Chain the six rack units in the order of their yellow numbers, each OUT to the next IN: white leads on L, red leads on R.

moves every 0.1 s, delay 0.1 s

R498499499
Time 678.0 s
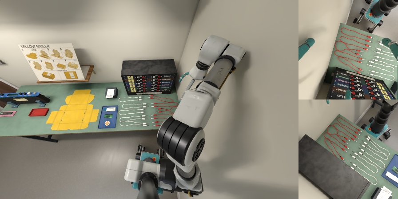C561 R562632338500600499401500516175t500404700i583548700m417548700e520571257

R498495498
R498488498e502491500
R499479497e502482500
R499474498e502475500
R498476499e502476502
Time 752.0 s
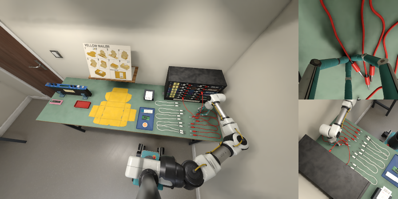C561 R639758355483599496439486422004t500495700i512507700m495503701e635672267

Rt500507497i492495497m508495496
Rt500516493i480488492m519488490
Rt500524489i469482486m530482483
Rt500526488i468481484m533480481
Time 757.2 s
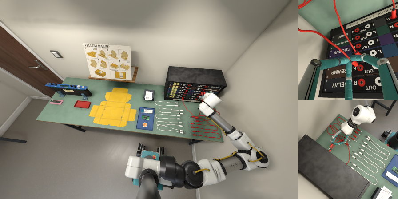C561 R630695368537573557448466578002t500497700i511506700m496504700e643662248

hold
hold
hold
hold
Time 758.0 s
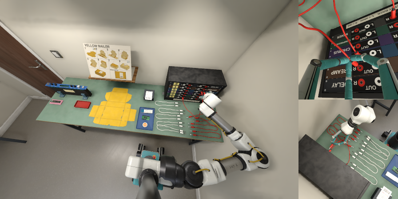C561 R630695368537573557447466578002t500497700i511506700m496504700e643662247

hold
R499498500500501500500
hold
R499498503
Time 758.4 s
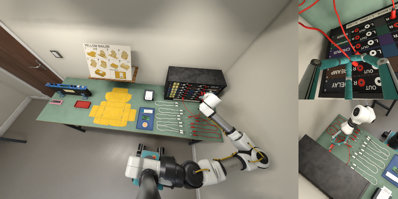C561 R630695368537573557448466578002t500497700i511506700m496504700e643662247

R499498506
R499498509
R500498510
hold
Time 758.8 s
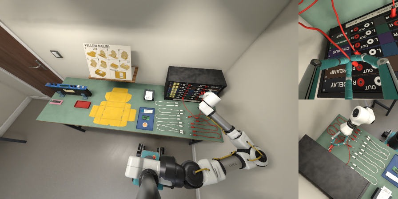C561 R630695370537573557448466578002t500497700i511506700m496504700e643662249

hold
hold
hold
hold
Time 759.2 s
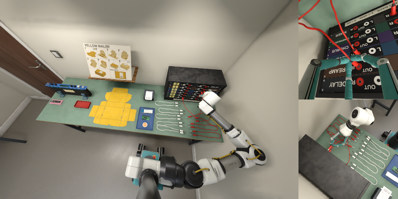C561 R631695372537573557448466578002t500497700i511506700m496504700e642663250

hold
hold
hold
hold
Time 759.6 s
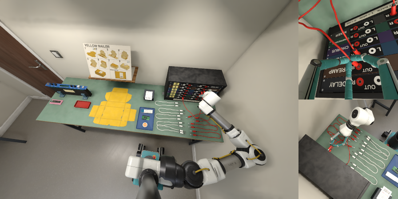C561 R631695372537573557448466578002t500497700i511506700m496504700e642663250

hold
R499499504
R500499508501500499500
R500500508506498498500
R501501506512495497500
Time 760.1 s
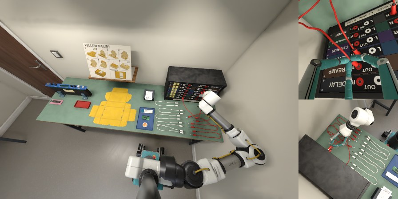C561 R631695373538573557448466578002t500496700i511505700m496503700e642663251

R501503502519491497500
R502505500525488496500
R502505498529487495500
R502505498530486495500
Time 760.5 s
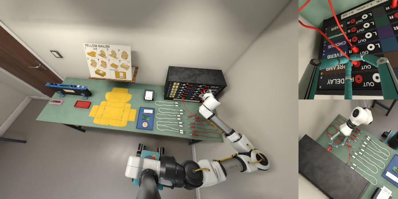C561 R632695375536564568443458571001t500495700i511504699m496502700e644664242

R501506499526487496500
R500506500521488496500
R500506501517490497500
R500505501516491497500
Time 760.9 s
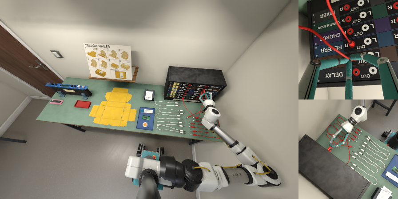C560 R632695375529539588433443547002t500495700i512503699m498503700e646663228

R500504501514492498500
R500504502513493498500
R500503502511494498500
R500503503510495499500
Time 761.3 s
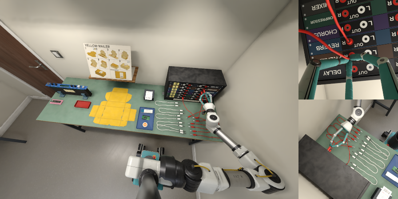C560 R632695375521523595428438531001t500496700i512503699m498504700e645662223

R500502505507496499500
R500501508
R500500511
R500499514
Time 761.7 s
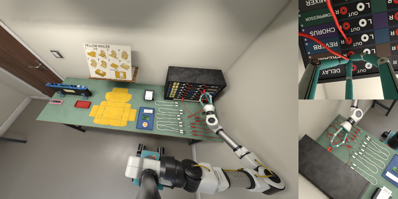C560 R632696376516512598425437521001t500496699i512503698m498504700e645662223

R500499517
R500499520t500511497i487495497m510491495
R499499519t500512496i486493496m512490494
R500500519t500513495i484493495m513489493
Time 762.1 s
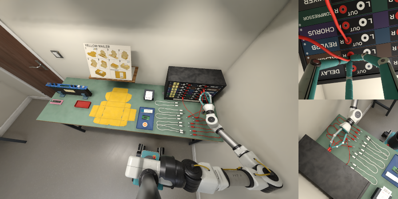C560 R632696378516512598425437520002t500496700i512505699m498504699e645663226

Rt500514495i483492495m514489493
Rt500515494i481491494m516488492
Rt500516493i480490493m517487491
Rt500517493i479489493m518486491
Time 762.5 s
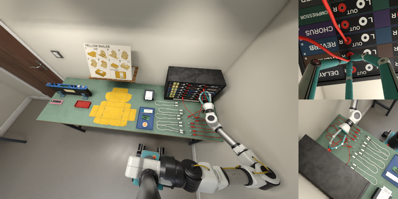C560 R632696381516512598425437520002t500496700i512505698m498504699e645665228

Rt500519493i477489492m520486490
Rt500520492i476488491m521485489
Rt500521491i475487490m522484488
Rt500522491i474487489m524484487
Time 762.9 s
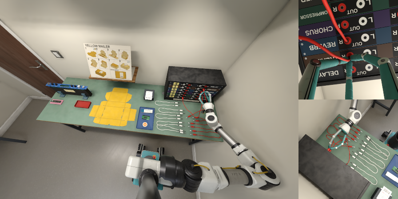C560 R632696381516512598425437520001t500496699i512505698m498504699e645665228

R499500508t500521491i474487490m523484488
R499500502t500512495i482491494m513490493
R498499495t500499498i493498499m499498498
R497496488496502501500t500491500i500502501m490503500
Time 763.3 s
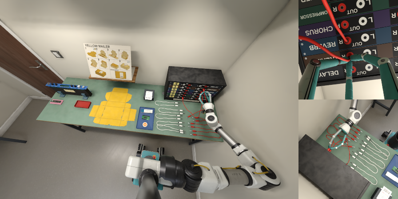C560 R632696380516512598425437520001t500496699i511505698m498504699e645664227

R497491482492504501500t500490500i501502501m490503500
R498482479487506502500t500491501m492503501
R498477478483507501500t500498501
R492479480480503497500
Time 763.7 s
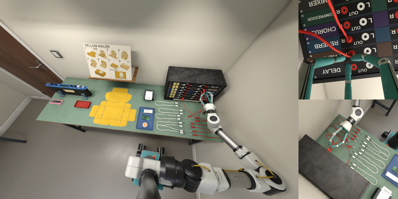C561 R632693374520521596427437528016t500485699i512507699m488507699e645661222

R484486481479498489500
R473499482478492482500
R463512483475488476500
R457525484472483473500
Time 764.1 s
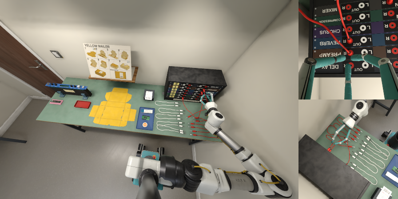C560 R627691368522539590420454539015t500486700i512507699m488506699e645657219

R455534484469480472500
R458540482468476473500
R464542480467474474500e500510527
R471542478467471477500e500505522
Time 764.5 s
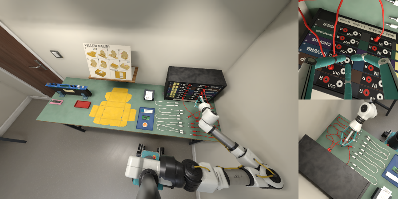C561 R616701363519558579406487532015t500486700i512507699m488506699e645661226

R477541477466469480500
R483540476467466483500
R487538477467465487500
R491536478468463491500
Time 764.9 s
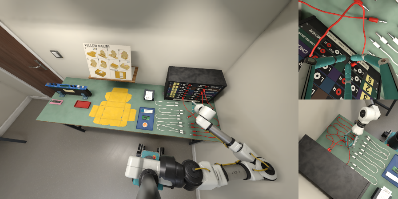C561 R607718354511582556402518493015t500486700i512507699m488506699e645663234

R493533480468462494500
R495531483470461498500
R494529487471460501500
R495526492473461505500
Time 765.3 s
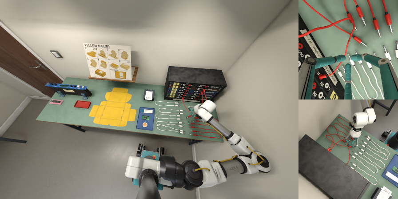C561 R605730346499596527415514449015t500486700i512507699m488506699e644664242

R495524496476463508500
R498526499482472507500
R500532500
R504537501
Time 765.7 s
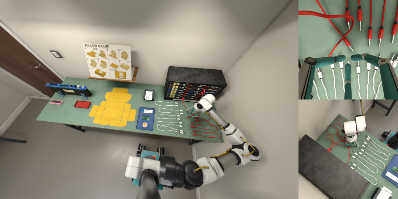C561 R603739343487599500439492421015t500486700i512507699m488506699e641667254

R508539502e497510504
R514533505
R519523508500500500500
R522513509
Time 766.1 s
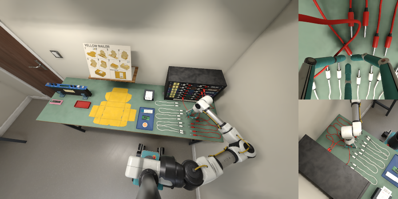C561 R606751344486599497442489419015t500486700i512507699m488506699e640671257

R521505509
R515501506
R508499503
hold
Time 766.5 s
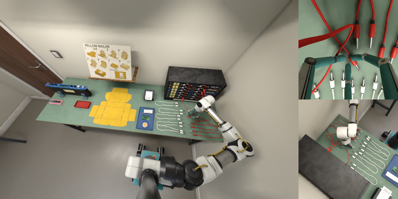C561 R612754346486599497442489419015t500486700i512507699m488506699e639672258

hold
hold
Rt500505499i505503500m505498500
Ri507504500
Rt500504500
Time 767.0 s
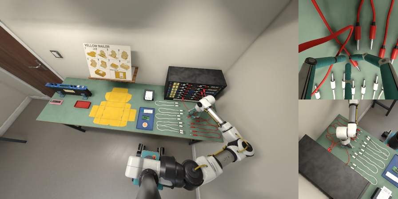C561 R613754347486599497442489419014t500489699i515508699m490506699e639672258

Ri503502500
hold
Rm500500501
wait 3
R500504500
R501510500
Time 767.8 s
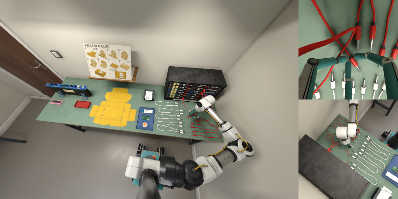C561 R613754347486599497442489419014t500491700i519511699m493505700e639672258

R501514500
R501513500
R500509500
hold
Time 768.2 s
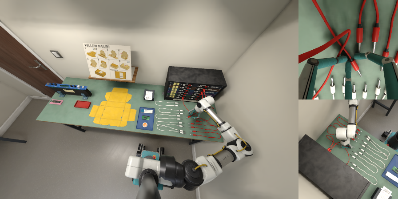C561 R613758347486599497442489419014t500491700i519511699m493504700e638673259

hold
hold
hold
R499501498t500504500i496497500m505497499
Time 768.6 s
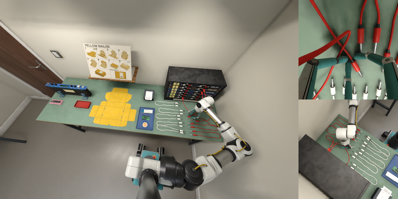C561 R614758348486599497442490419013t500492699i519511699m493504700e638674259

hold
R499501497t500505500m505497500
Rt500505500i496498500m504497500
Rt500506500i496498500m505497500
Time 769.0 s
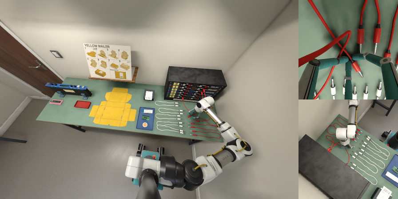C561 R614758348486599498442490419007t500494700i515509699m496503700e638674259

Rt500507499i496498500m506496499
Rt500504499i499499500m503497499
Rt500513495i488493496m515490493
Rt500521490i476486489m527484485
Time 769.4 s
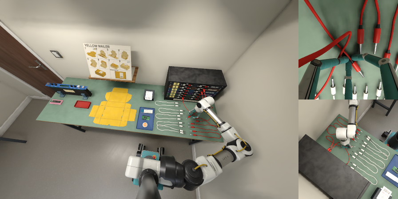C561 R614758348486599498442490419004t500495701i513508700m496503702e639674259

Rt500528487i469482484m534479479
hold
Rt500526488
hold
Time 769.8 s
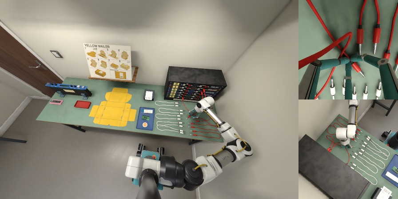C561 R614758347486599497442490419000t500497699i510507699m496503701e639674259

hold
R499498498500505499500
R499494497499510498500
R497489495499517497500
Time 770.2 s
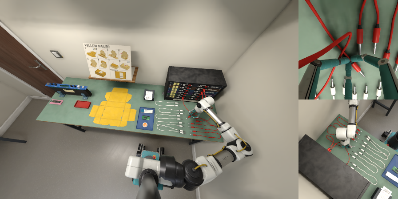C561 R614758347486599498441490420000t500498699i510507699m496503701e639674258

R493483493499523496500
R487479488500530495500
R480476484500536494500
R472474481500542494500
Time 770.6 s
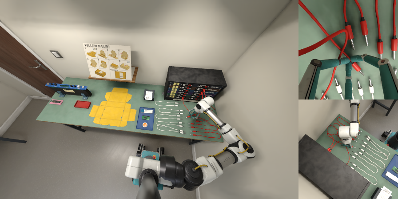C561 R613755345490599499425492434000t500498699i510507699m496503701e639673256

R466472482500545494500e504491492
R462470487501547494500
R461468494502548494500
R463467504504548495500
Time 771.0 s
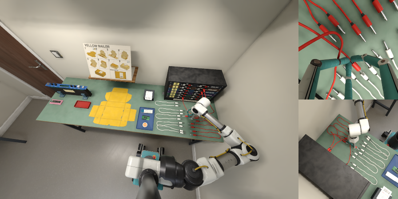C561 R604747341497600503403498475000t500498699i510507699m496503701e641670253

R466468514505548495500
R472469524506548496500
R477472533506548497500
R485475542508548497500
